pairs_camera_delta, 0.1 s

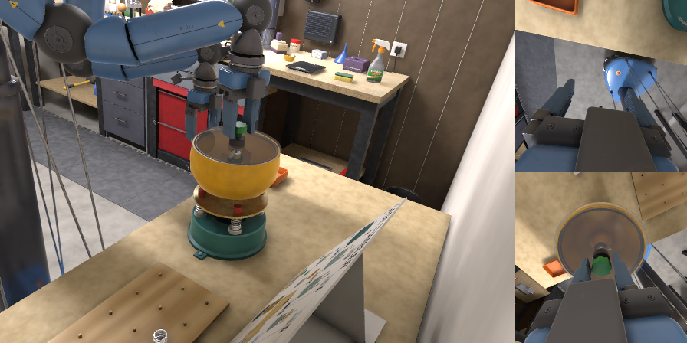R -39 -88 798, -12 88 47, -73 23 -64, 42. L -154 -114 1095, -12 88 47, -51 35 -79, 94. Camera 572, 12 -88 -47

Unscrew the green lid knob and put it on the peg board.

R: position x=+0 y=+0 z=+0 rotation rx=-3.4 ry=+24.1 rz=+12.8 | L: rotation rx=+0.0 ry=-0.1 rz=+0.0
